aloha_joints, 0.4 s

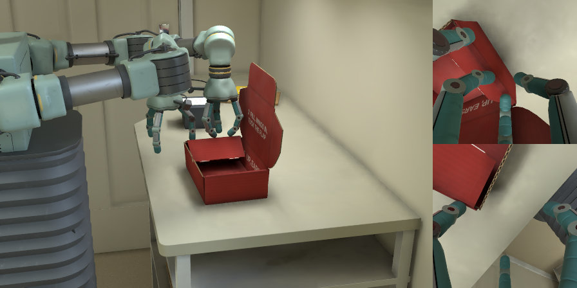R joints 96 -5 -94 88 -117 103 58, 425 122 86, 2 1 -100, -100 -3 -2, 119, tips 0 -68 147, 58 34 147, -58 34 147. L joints 84 25 -75 77 -137 121 101, 575 132 93, 0 -8 -100, -2 100 -8, 34, tips 0 24 147, 22 -12 147, -23 -12 147. Torso joints 340. Base. Camera 257 -1328 641, 19 91 -37, 98 -21 0
[1.468, 0.435, -1.301, 1.352, -2.386, 2.115, 1.766, 0.24, 0.000, 0.024, 0.147, 0.022, -0.012, 0.147, -0.023, -0.012, 0.147, 1.673, -0.079, -1.642, 1.530, -2.049, 1.798, 1.010, 0.84, 0.000, -0.068, 0.147, 0.058, 0.034, 0.147, -0.058, 0.034, 0.147, 0.340, 0.000, 0.000, 0.000]

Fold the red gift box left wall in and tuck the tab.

[1.450, 0.427, -1.309, 1.334, -2.393, 2.105, 1.761, 0.21, 0.000, 0.023, 0.146, 0.019, -0.012, 0.147, -0.020, -0.012, 0.147, 1.652, -0.080, -1.647, 1.465, -2.002, 1.812, 0.942, 0.87, 0.000, -0.076, 0.146, 0.058, 0.034, 0.147, -0.058, 0.034, 0.147, 0.339, 0.000, 0.000, 0.000]
